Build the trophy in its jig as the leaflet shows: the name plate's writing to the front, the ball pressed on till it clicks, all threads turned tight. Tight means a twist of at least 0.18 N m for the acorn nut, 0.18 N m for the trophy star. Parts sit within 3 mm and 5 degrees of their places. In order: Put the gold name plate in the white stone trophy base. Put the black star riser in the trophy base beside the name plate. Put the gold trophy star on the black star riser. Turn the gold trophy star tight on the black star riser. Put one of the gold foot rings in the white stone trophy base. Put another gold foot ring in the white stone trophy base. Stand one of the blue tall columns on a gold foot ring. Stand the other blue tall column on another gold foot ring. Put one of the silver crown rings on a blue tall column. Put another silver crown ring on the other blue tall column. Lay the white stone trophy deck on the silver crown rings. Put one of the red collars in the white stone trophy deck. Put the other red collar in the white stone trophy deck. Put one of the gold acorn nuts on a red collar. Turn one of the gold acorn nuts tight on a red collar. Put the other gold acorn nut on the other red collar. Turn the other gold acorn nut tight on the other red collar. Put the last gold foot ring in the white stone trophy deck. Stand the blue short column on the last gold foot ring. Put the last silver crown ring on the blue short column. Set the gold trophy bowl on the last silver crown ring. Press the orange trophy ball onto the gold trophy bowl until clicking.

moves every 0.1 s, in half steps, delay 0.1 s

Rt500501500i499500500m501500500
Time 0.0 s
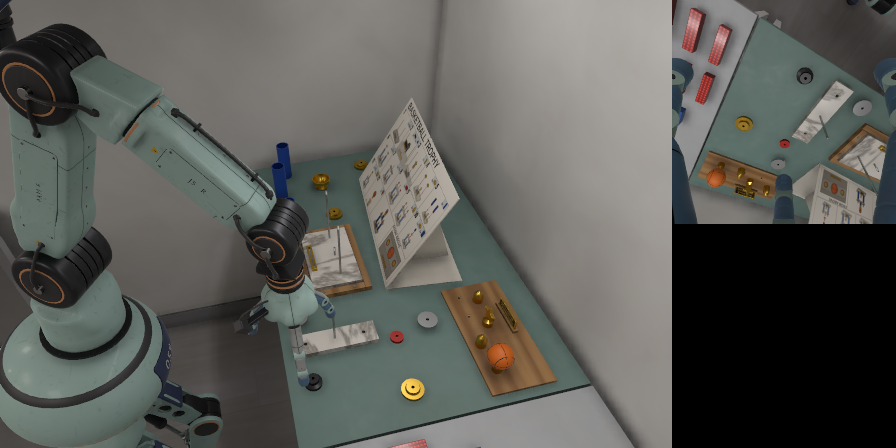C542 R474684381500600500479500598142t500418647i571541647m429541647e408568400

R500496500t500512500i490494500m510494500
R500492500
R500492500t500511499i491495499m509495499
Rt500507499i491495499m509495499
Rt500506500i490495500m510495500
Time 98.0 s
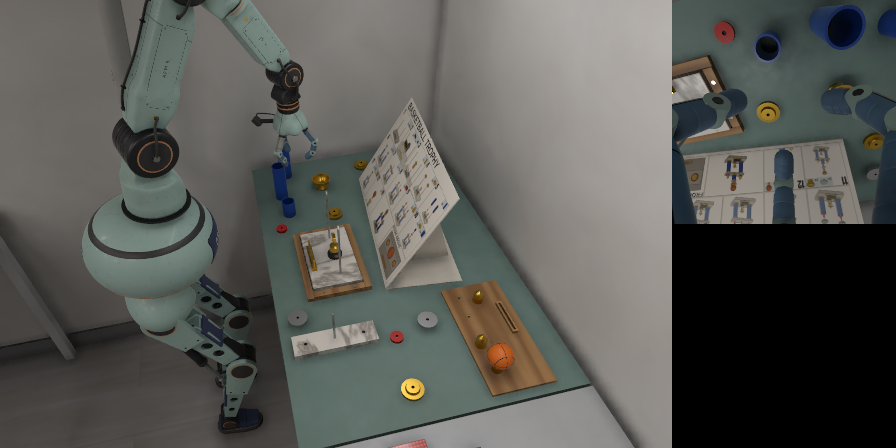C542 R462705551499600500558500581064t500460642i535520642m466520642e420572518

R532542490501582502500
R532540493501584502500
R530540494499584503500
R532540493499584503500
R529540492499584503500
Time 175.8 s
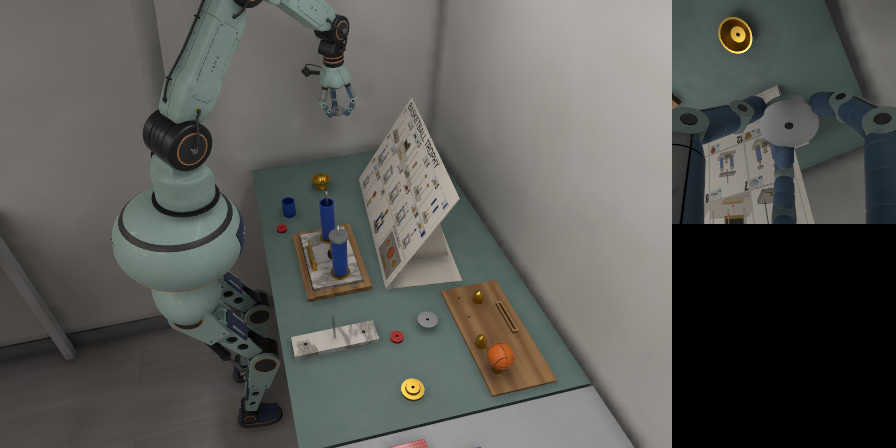C542 R490692592501600501576499565042t500475646i527515647m474515646e442580538

R437492400498492501500
R454496391498490501500
R473500383498490501500
R490504379497492502500
R507506379497492502500
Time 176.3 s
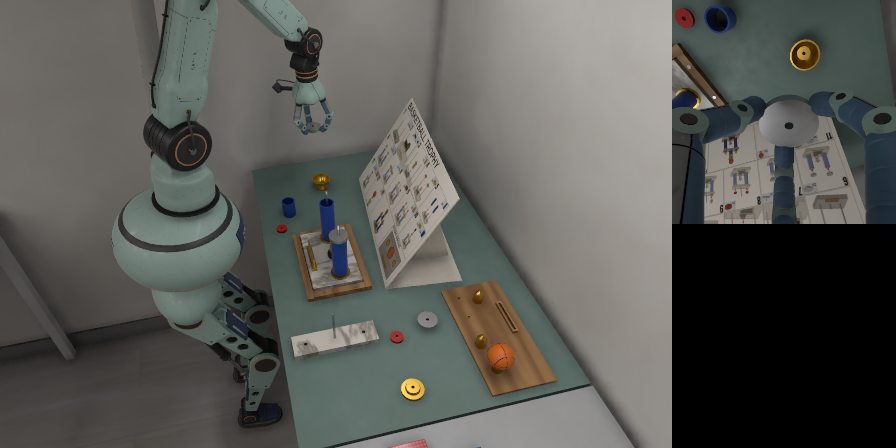C542 R474690564501600501570499572042t500475646i527515647m474515646e428568520

R520508377498492501500
R531508382498492501500
R538508385497494499500
R540510393497494499500
R540508402
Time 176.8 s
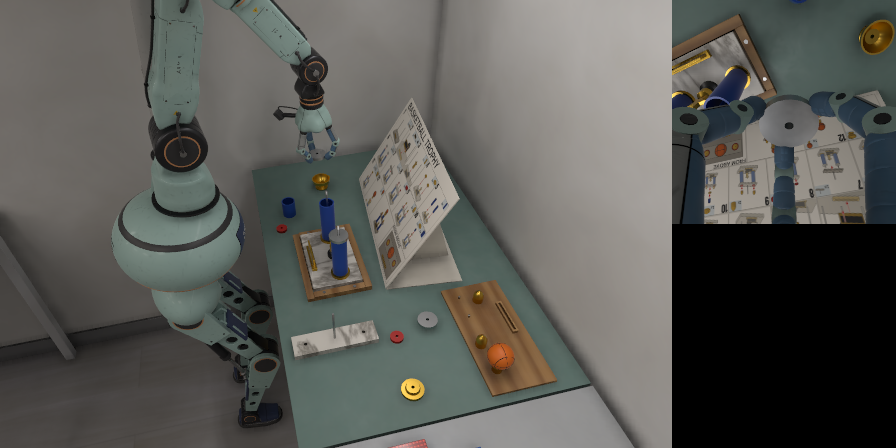C542 R479692531500600501564499576042t500475646i527515647m474515646e425565509

R537508419497498499500
R531506435497498499500
R523506453497498499500
R517504469
R509502484
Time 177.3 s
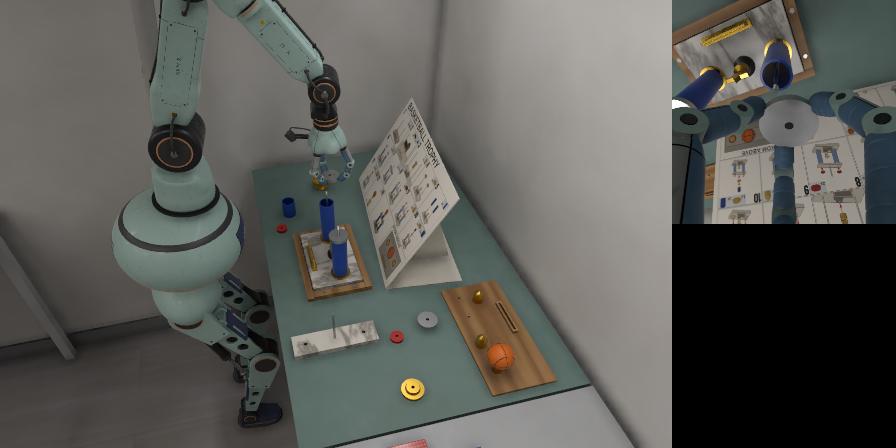C542 R487694511499600501562499578042t500475646i527515647m474515646e430566506

hold
hold
hold
R500502500
R496504501i484494494
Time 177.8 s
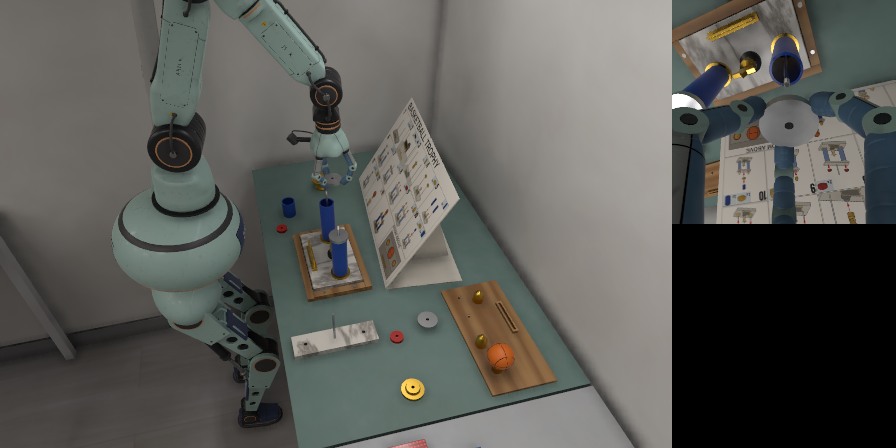C542 R488694509500600500562500578042t500475646i527515647m474515646e431567506

R493506500
R493506500499500498500
R494506502
R491504501
R491504501
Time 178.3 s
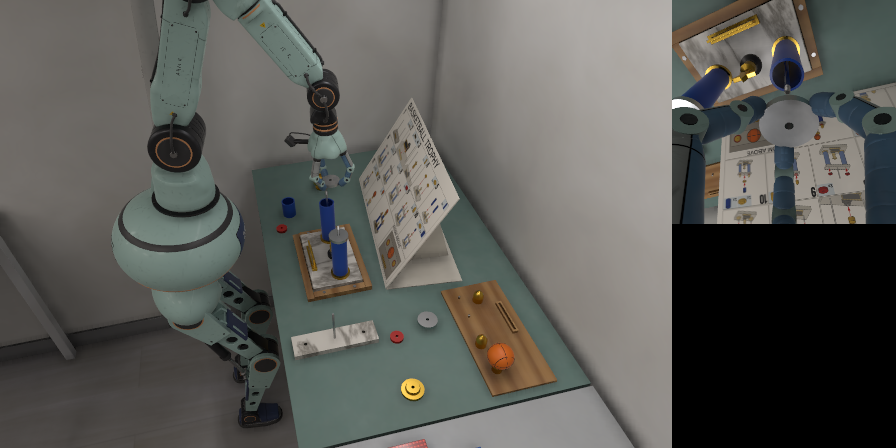C542 R486696509500600500562500578042t500475646i527516647m474515646e430567506

R493506500
R493506500
R494508502
R494508502
R496508501
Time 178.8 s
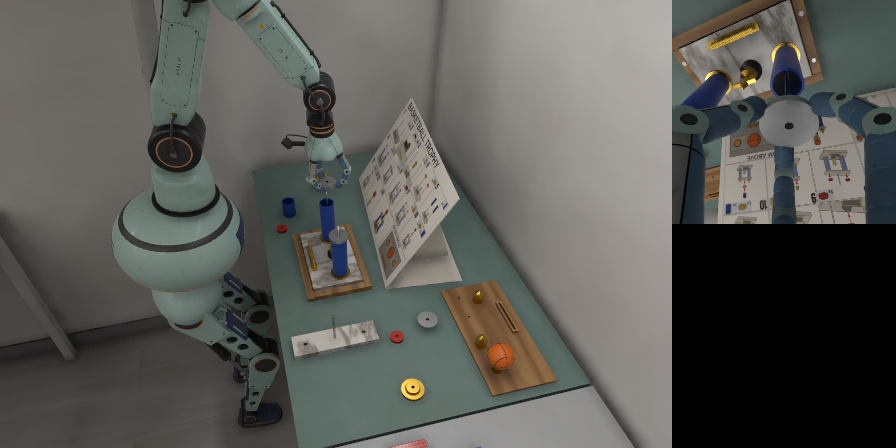C542 R484698510500600500562500578042t500475646i527516647m474515646e430567506

R497510499
R500510500
R500510500
R500508500
R500508500
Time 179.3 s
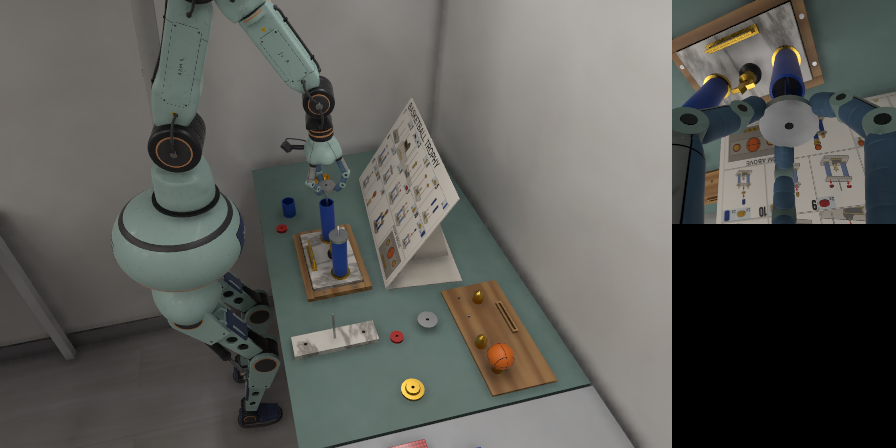C542 R484700510500600500562500578042t500475646i527516647m474515646e432567507

R500508500
R500510500
R500510500
R500506500
R500502500
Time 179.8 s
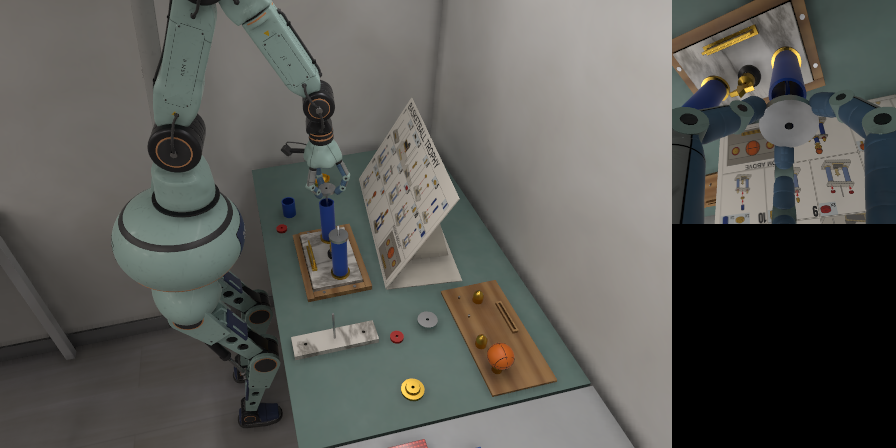C542 R484703510500600500562500578042t500475646i527516647m474515646e435568507

hold
Rt500508497i484494494m515495495
hold
R500510500
R500524500
R500536500
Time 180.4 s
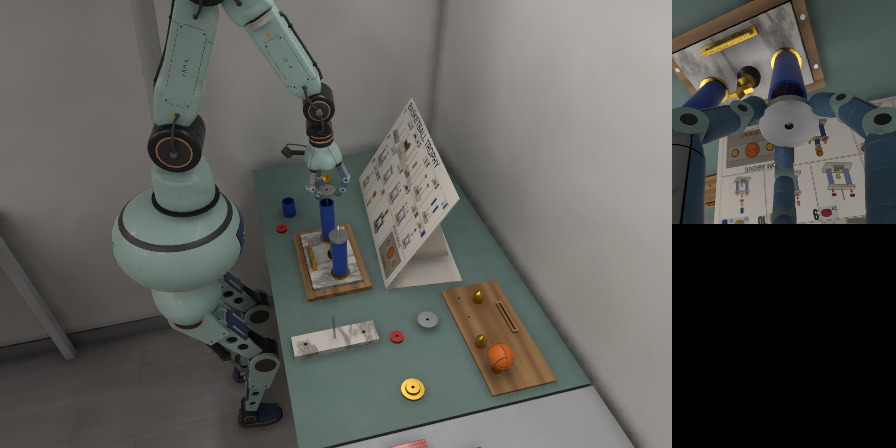C542 R484705510500600500562500578042t500475646i526516647m474516646e436569507

R500538500
R500534500
R500524500
R500512500
R500504500
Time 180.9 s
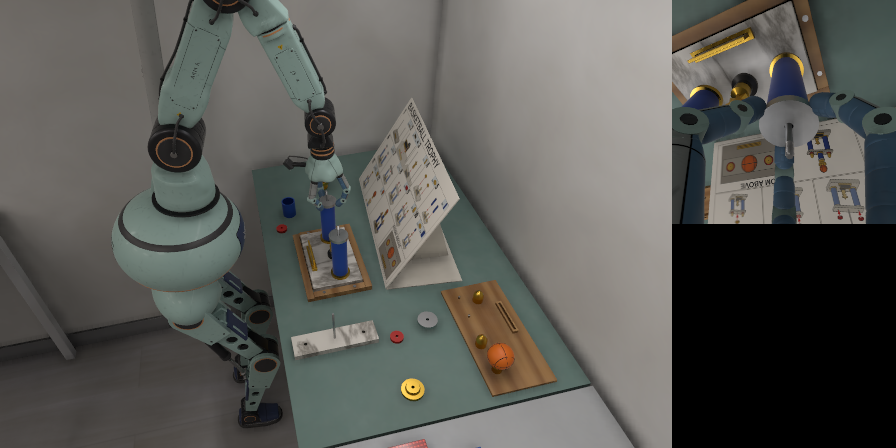C542 R484713510500600500562500578042t500475646i526516646m474516646e444573508

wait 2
R500502500t500504499i492497498m508497498
R500500500t500499500i499500500m501500500
Rt500498500i502501500m498501500
Rt500496500i503502500m497502500
Rt500491500i505503500m494503500
Rt500491500i505503500m495503500
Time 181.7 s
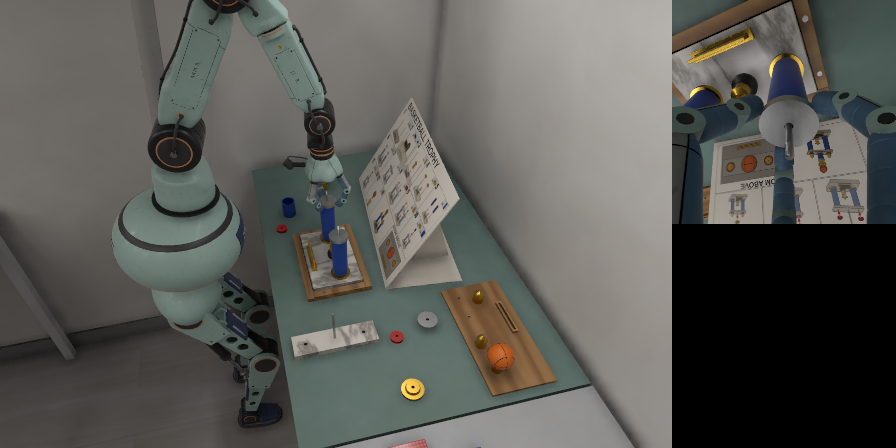C542 R484713510500600500562500578048t500472646i529517646m471517646e444573508

Ri502501500m498501500
Ri500499500
Ri499499500
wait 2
R500480500t500487501i511506500m490506500
R501458497498498501500t500480501i517510500m484509500
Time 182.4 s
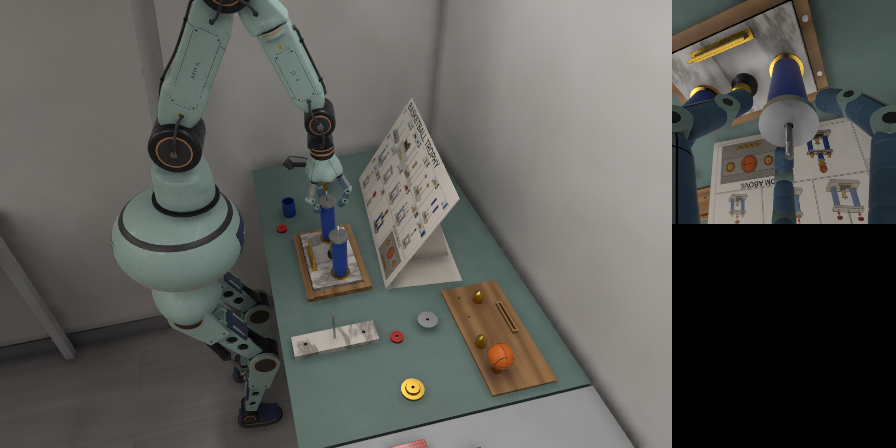C542 R484713510500600500562500578058t500464646i532518647m468519647e444573508

R500432490498492501500t500482500
R501418480500488500500i509505500
R501422458500484500500
R504436435500478500500m498501500
R506460406499472503500
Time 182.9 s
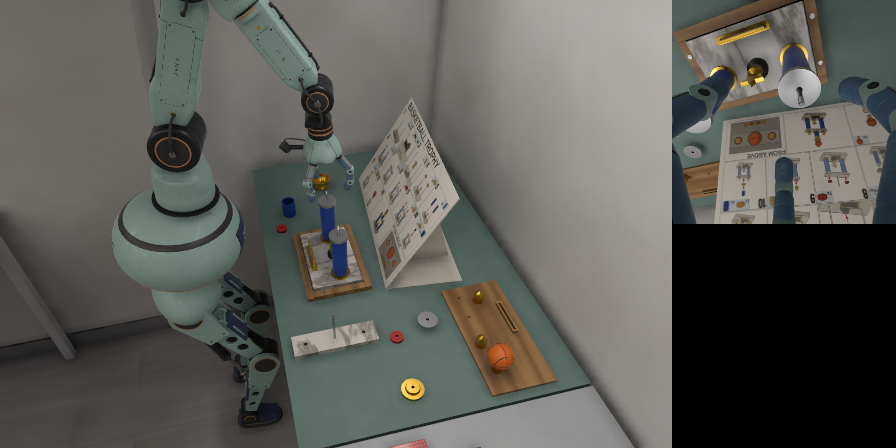C542 R484695505501600499555500583095t500444646i548528647m453527647e428566505

R505488387499468503500
R507512379498464501500
R507530379497462499500
R508542381497460499500
R505552380496458501500
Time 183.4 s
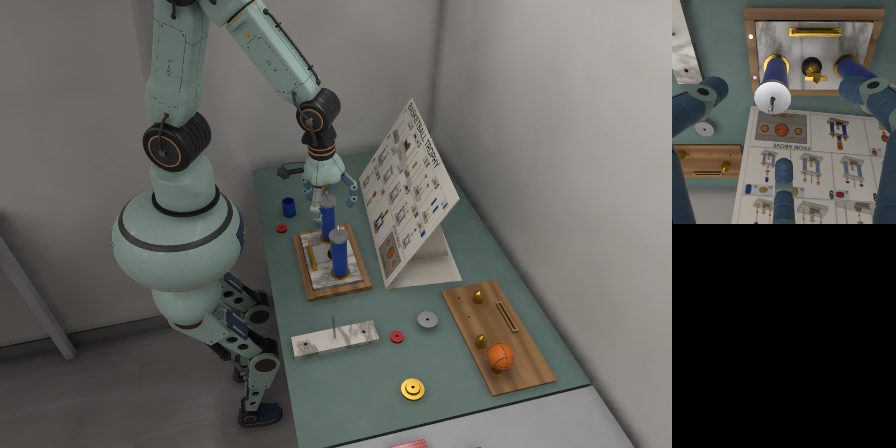C542 R485693476500600501527499596096t500444646i548528647m452528647e430567498

R505560387496460501500
R505566390497462499500
R505570397498468501500
R504572403497472499500
R503564423497480499500
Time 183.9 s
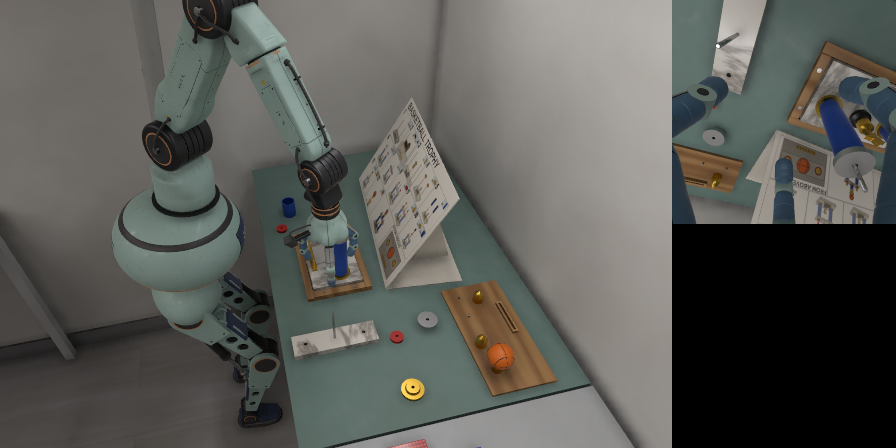C542 R487708446500600501491499600096t500444646i548528647m452528647e447577480

R501558441497486499500
R501546463497492499500
R501538477497494499500
R500520490
hold
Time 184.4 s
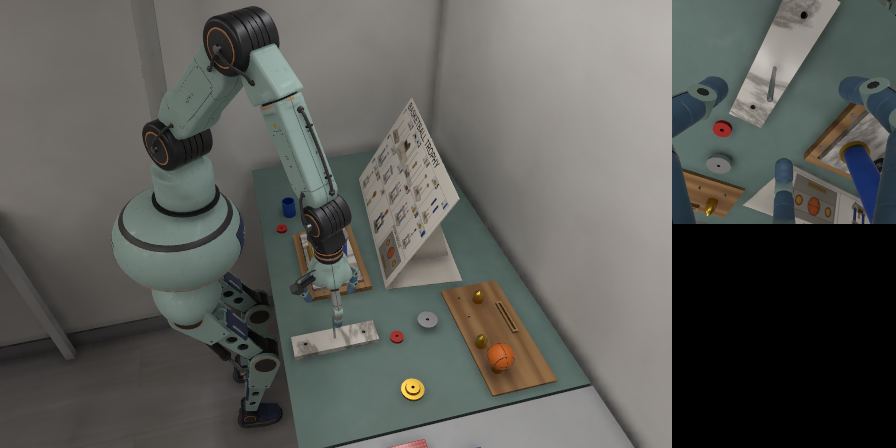C542 R487722431500600500478500598096t500444646i548528647m452528647e455587467

hold
hold
hold
R497526499502502499500
R496552501503504501500
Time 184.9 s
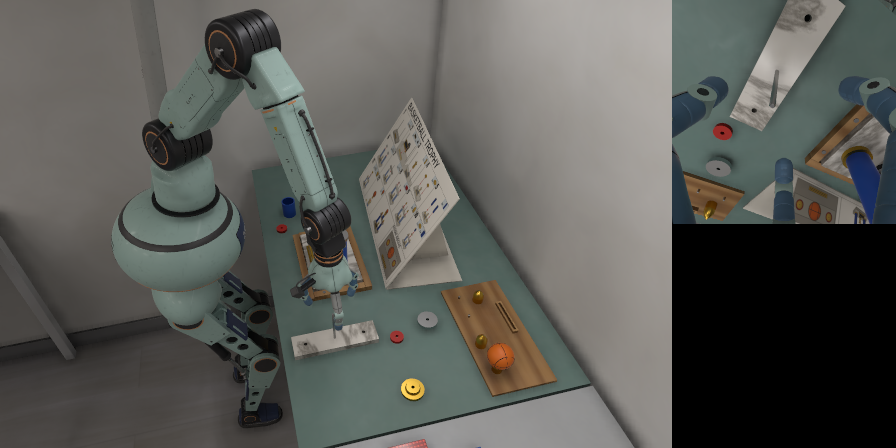C542 R487723431500600499478501598096t500444646i548528647m452528647e456588467

R497564499
R500570500
R500572500
R500566500
R498552501
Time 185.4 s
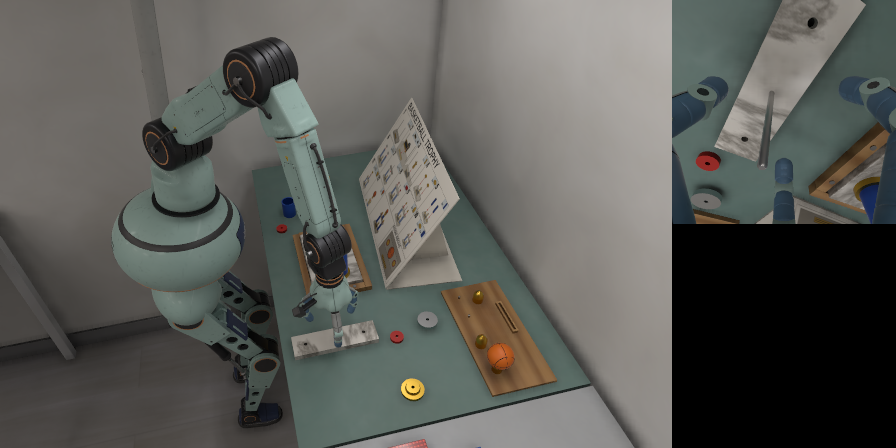C542 R487740431499600501479499598096t500444646i548528647m452528647e463599460

R500534500
R500516500
R500504500
hold
Rt500507500i495497500m505497500
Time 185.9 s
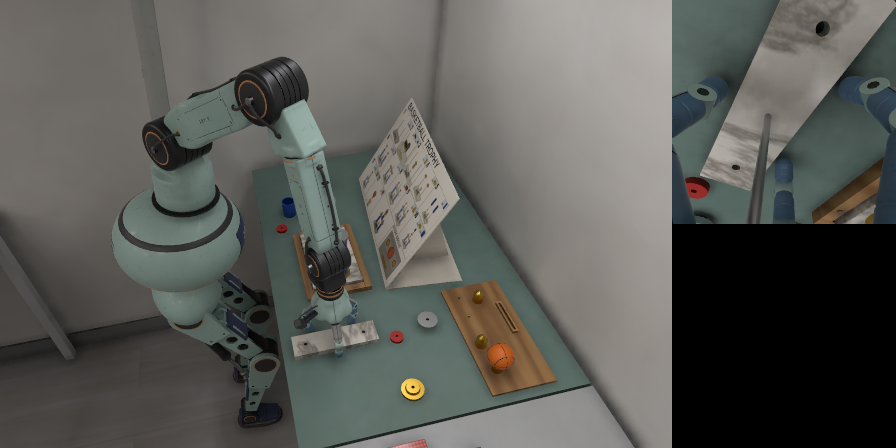C542 R487749431500600500479500598096t500444646i548528647m452528647e467606457

Rt500513500i490494500m510494500
Ri490494500m510494500
Rt500511500i490494500m510494500
Rt500497500i489494500m510494500
Rt500503499i496498499m504498499
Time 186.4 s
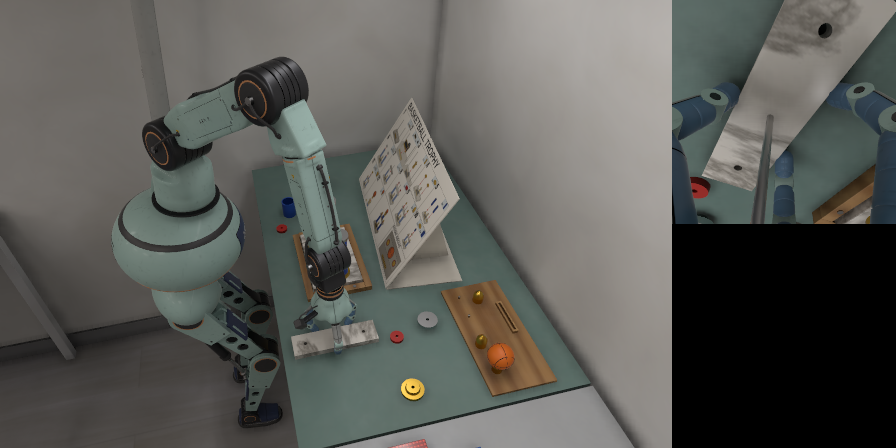C542 R487749431500600500480500598074t500454647i538522647m462523647e467606457

Rt500512498i489492497m511492497
Rt500523496i483488494m517488494
Rt500524495i481486493m520486493
Rt500527494i482484493m518484493
Rt500527493i487483494m513483494
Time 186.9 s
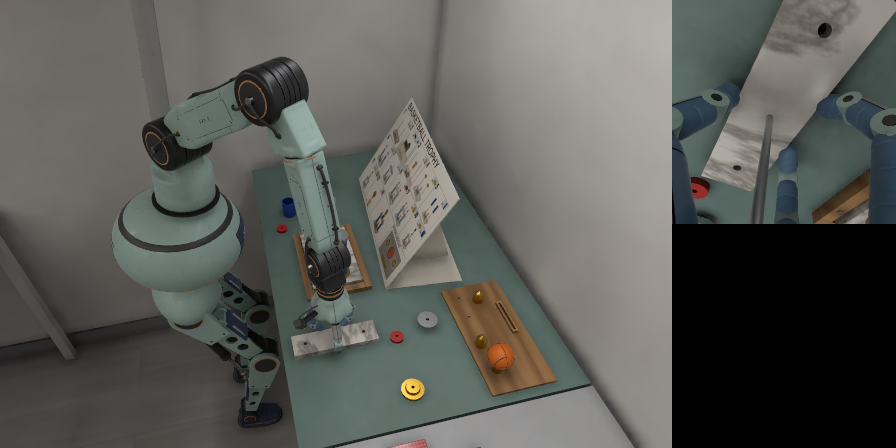C542 R487749431500600500480500598060t500454647i527521645m473521645e467606457

Rt500525494i489482494m510482495
Ri490481494m509481495
R500496500
R500480500i491481494m508481495
R500458500500504500500
R501426504500512500500i493481495m507481495
R501400512500522500500
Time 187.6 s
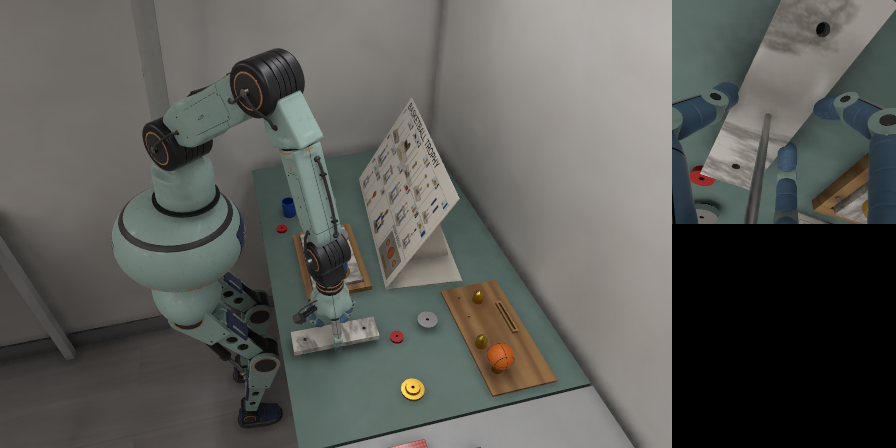C542 R487743431500600500482500598059t500453647i526519645m473519645e465602458

R503384522500534500500i483487492m517487492
R505380535500544500500
R509386552500552500500
R512392571501560502500i490487495m512484494
R513406590501566502500i493485496m508485495
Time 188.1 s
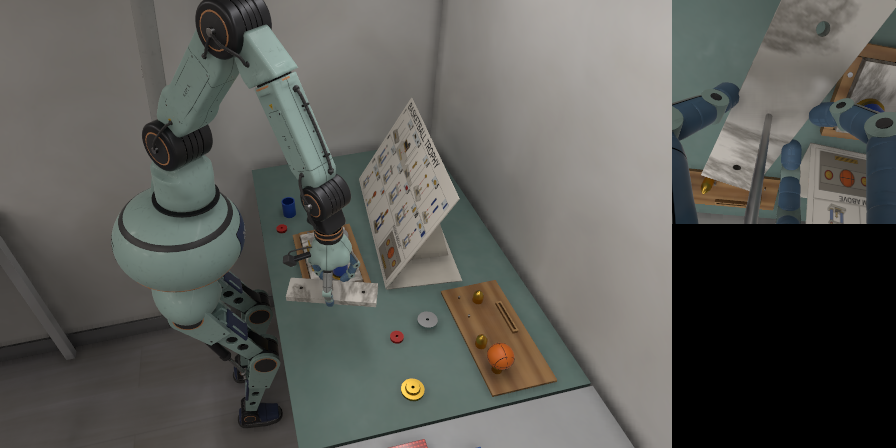C542 R488712441501600500522500598053t500454647i520520643m479520644e452582474

R515422601501568502500
R517438610501568502500i493484495m507484495
R516448620500570500500
R518464623502566499500i493484495m506483495
R518474626503562501500
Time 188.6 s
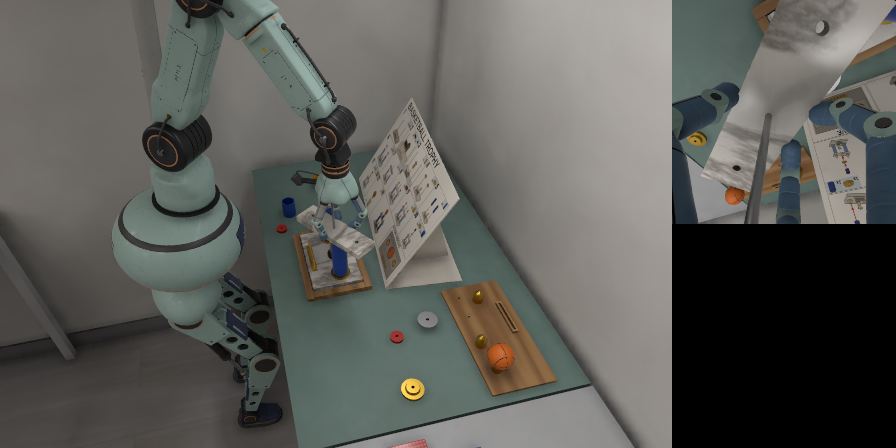C542 R493694470500600499576501565053t500453647i521519644m479520644e438570494

R518484623503554501500i494483495m506482495
R516492620502546499500
R514500602502534499500
R513502586503524501500
R510502561503516501500i495483495m505482495
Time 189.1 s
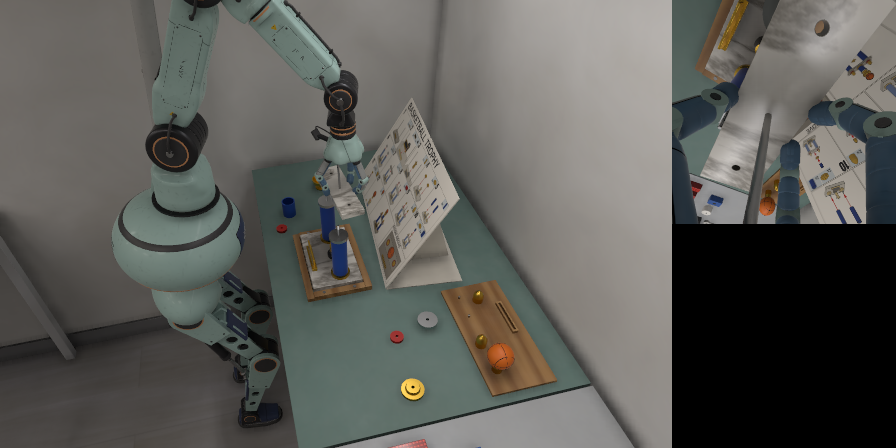C542 R497692500500600499596500527053t500453647i520519644m479519644e435568504

R507502542503510501500
R503502522
R501500509i496483496m504482496
hold
hold
R488500479i498483496m504482496
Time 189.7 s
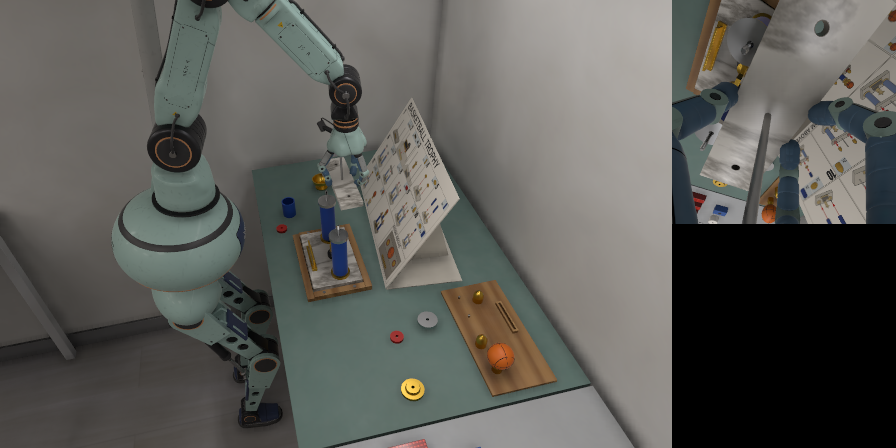C542 R498693508500600500598500521053t500453647i520519644m478519644e437569506

R478504457
R472512444
R472516444499502498500i498483496m502481495
R478520457
R489518476
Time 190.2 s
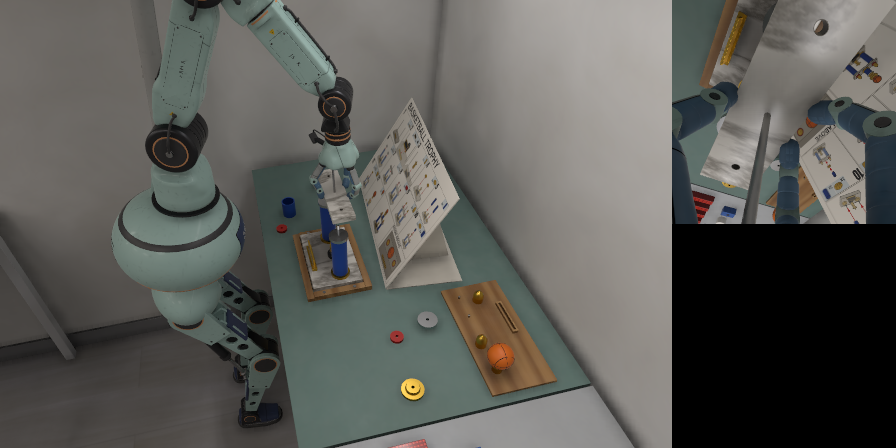C542 R493696497500600500598500521053t500452647i521518644m478518644e435568503

R496510491i499483496m502482496
R499502498
Ri500482496m501482496
hold
hold
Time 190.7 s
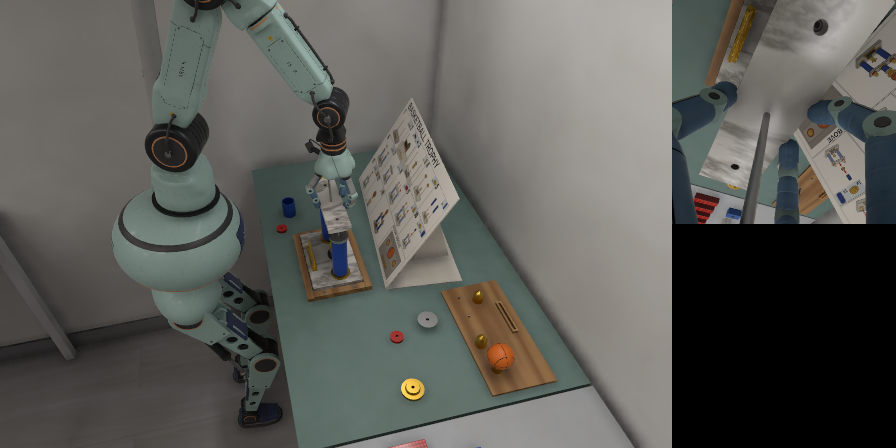C542 R491699494501600500598499520053t500452647i521517644m478518644e437569502

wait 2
R500500500
R500504500
R500506500
R500506500
R500506500
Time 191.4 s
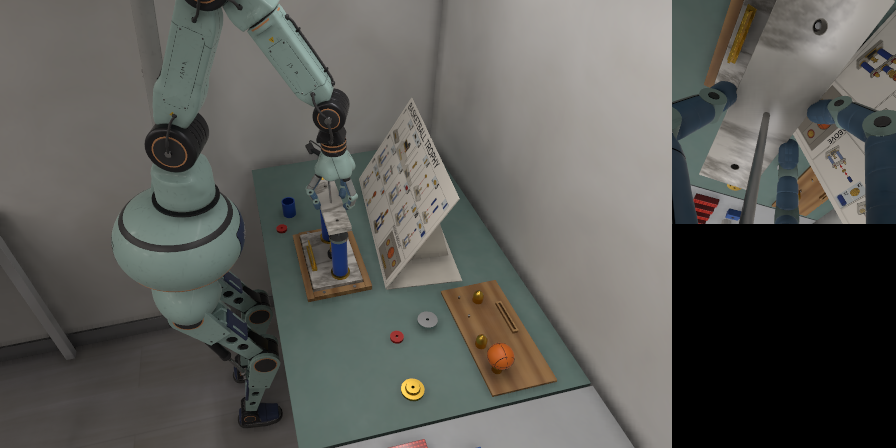C542 R491700494500600500598500520053t500452647i521517644m478518644e438569502

R500506500
R500506500
R498506501
hold
hold
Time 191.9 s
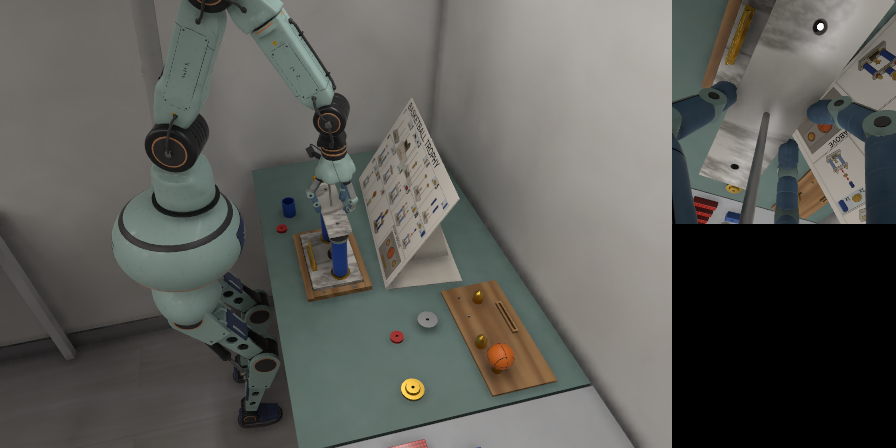C542 R491703494501600500598499520053t500452647i521517644m478517644e440570502

hold
hold
R499498498
hold
R497496499t500528493i501483497
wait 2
R497514499
R497530499
R497528499
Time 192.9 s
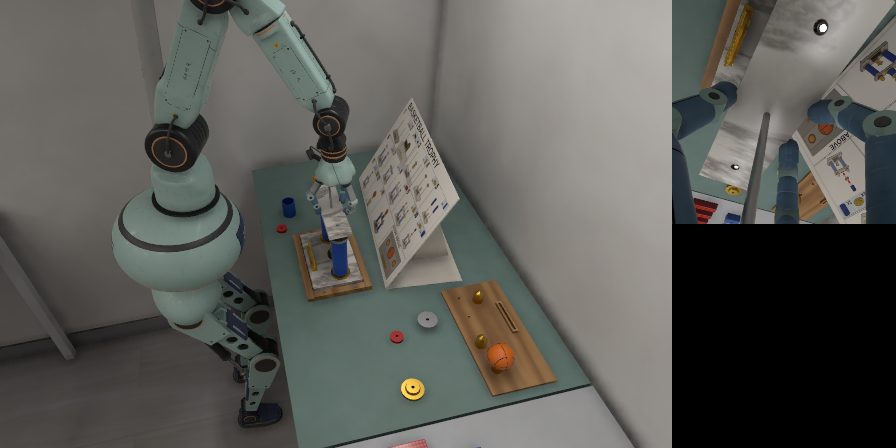C542 R491705494501600500598499520053t500452647i521517644m478518644e441571502

R497520499
R497510499
hold
hold
Rt500514498i499493499m502493499
Rt500501500i499500500m500500501
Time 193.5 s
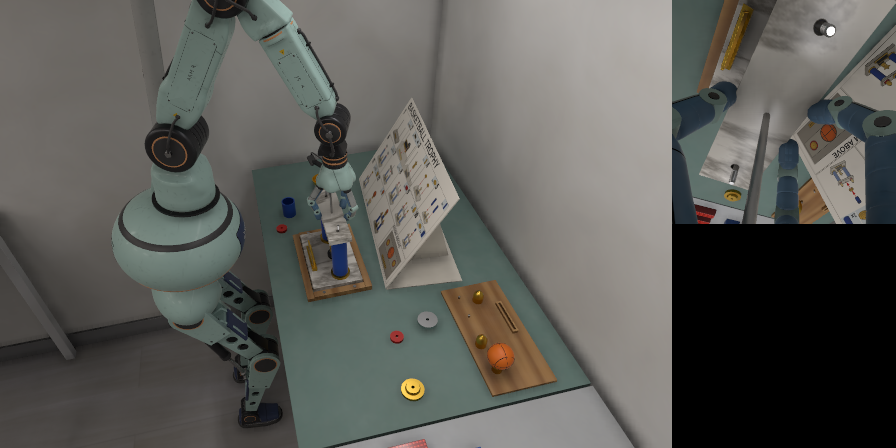C542 R491709494500600500598500520054t500452647i521518644m478518644e445573501

R497502499t500498500i502501500m498501500
Rt500496500i504501500m496501500
R498502501t500490500i518506501m483506501
Rt500487500i527511502m474510501
Rt500493500i528510501m473509501
Rt500502500i514504501m487504501
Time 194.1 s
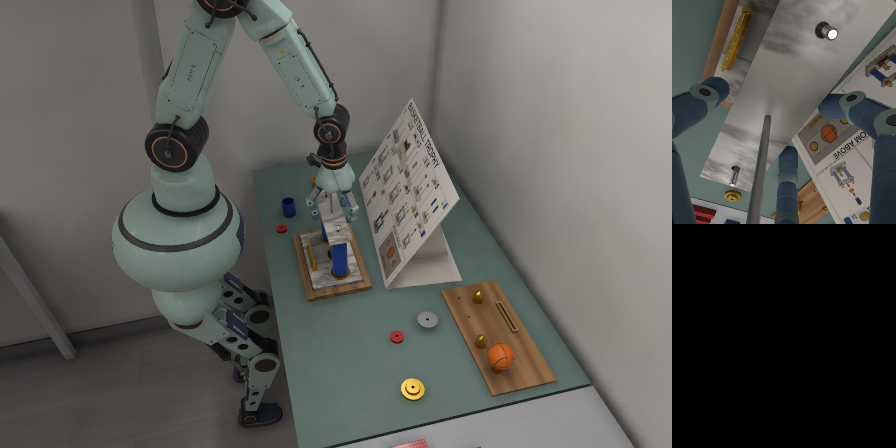C542 R491709494500600500598500520079t500442647i535524646m465524646e445573501

Rt500507499i503499500m497500500
Rt500506500
hold
Rm501499500
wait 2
R500484500
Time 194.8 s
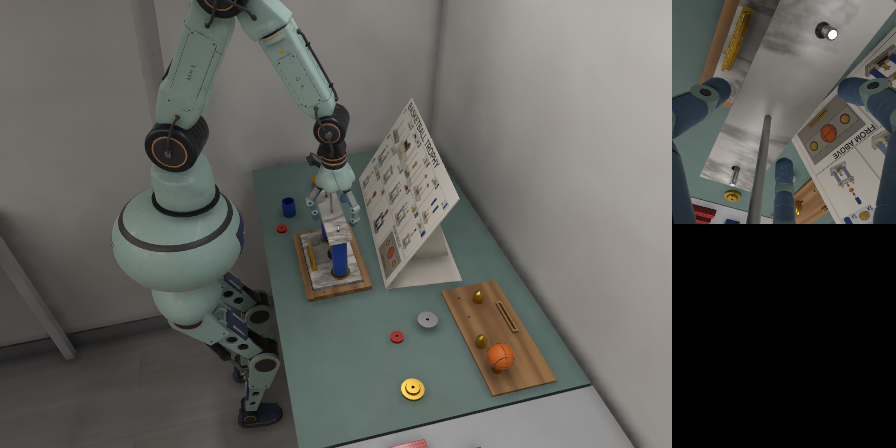C542 R491709494500600500598500520093t500446647i547527646m453528646e445573501

R500468500
R497452499
R494438499
R488426501
R482422502t500505499i494497500m506497500
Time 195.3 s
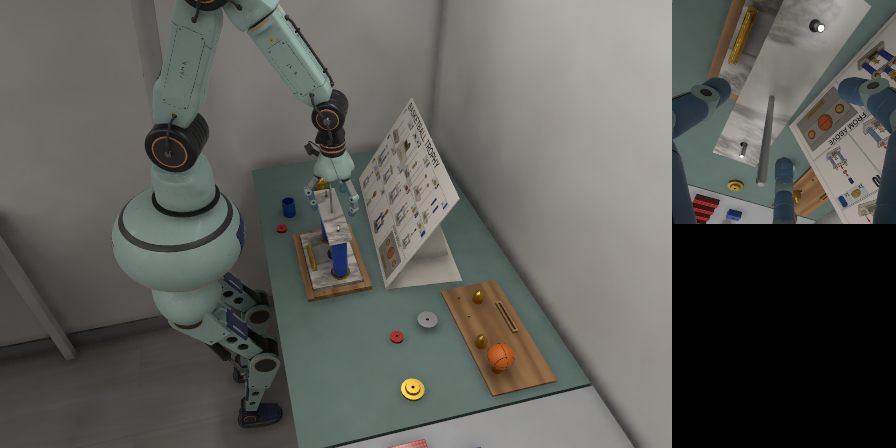C542 R490698494501600500598499521093t500446647i547527646m453527646e436568502

R472428502t500511499i489494500m511494500
R463440503t500511500i489494500m511494500
R456458503t500512500i490494500m510494500
R450476505t500511500i490494500m510494500
R453496505t500512500i490494500m510494500
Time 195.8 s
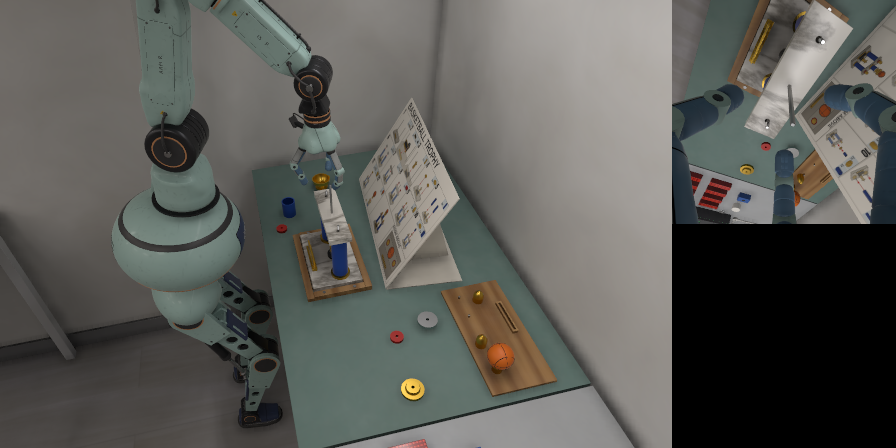C542 R482681495501600500598499521069t500458646i537521646m464521646e415563504

R457514505t500503500i496498500m504498500
R466530504t500512497i484491495m516491495
R477536501t500503499i496497499m504497499
R488526501t500515495i483490493m517490493
Rt500497501i503502502m497502502
